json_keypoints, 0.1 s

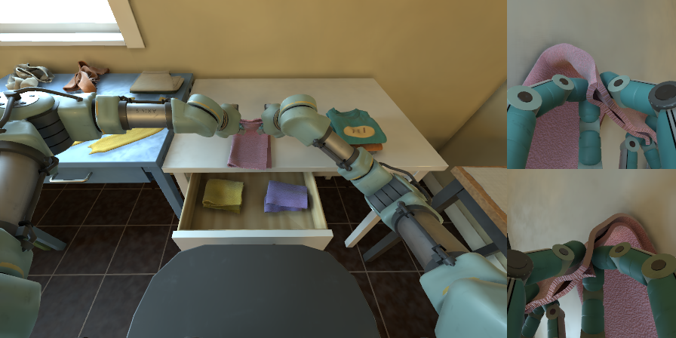R 660 -42 887, 75 24 -62, -60 -17 -78, 3, tips 0 -14 146, 6 5 144, -5 5 143. L 661 56 887, 74 -25 -62, 60 -17 78, 3, tips 0 13 146, 5 -5 143, -6 -6 144. Base. Head 0 49. Camera 105 0 1295, 66 0 -75, 0 -100 0
{"right": {"points": [570.1, -70.4, 961.9, 666.6, -39.8, 896.4, 653.0, -43.6, 878.5], "thumb": [0.0, -13.5, 145.6], "index": [6.1, 5.1, 143.6], "middle": [-4.9, 4.7, 142.9]}, "left": {"points": [571.2, 85.5, 961.0, 667.4, 54.1, 895.5, 653.6, 58.0, 877.5], "thumb": [0.0, 13.2, 145.9], "index": [5.0, -5.3, 143.2], "middle": [-5.9, -5.5, 143.6]}, "base": [0.0, 0.0, 0.000], "head": [0.001, 0.850]}

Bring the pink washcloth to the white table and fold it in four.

{"right": {"points": [554.1, -70.1, 952.9, 650.9, -39.9, 888.0, 639.2, -43.2, 872.1], "thumb": [0.0, -2.9, 140.0], "index": [-3.8, -2.6, 136.7], "middle": [2.6, -1.8, 137.6]}, "left": {"points": [553.7, 85.7, 951.5, 650.6, 54.5, 887.3, 639.1, 57.9, 871.3], "thumb": [0.0, 1.4, 140.0], "index": [-2.9, 1.5, 137.3], "middle": [4.1, 2.1, 136.6]}, "base": [0.0, -0.1, 0.000], "head": [-0.001, 0.850]}
